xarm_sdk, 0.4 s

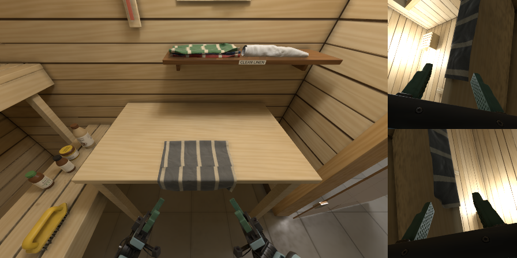R 380 -159 712, 55 54 64, -77 3 64, 65. L 380 133 714, 54 -54 65, 77 0 -64, 65. Base. Head 0 42. Camera 216 0 1261, 74 0 -67, 0 -100 0
right.set_servo_cartesian([379.7, -159.2, 711.9, 45.2, 25.6, 111.2])
right.set_gripper_position(502)
left.set_servo_cartesian([380.3, 133.5, 714.1, -44.8, 24.5, -112.7])
left.set_gripper_position(502)
base.move(0.0, 0.0, 0.0)
head.move(-0.1, 42.0)

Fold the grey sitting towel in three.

right.set_servo_cartesian([385.5, -158.3, 712.1, 45.3, 25.5, 111.3])
left.set_servo_cartesian([385.2, 132.4, 714.0, -45.1, 24.5, -112.9])
base.move(0.1, 0.0, 0.0)
head.move(-0.2, 41.9)
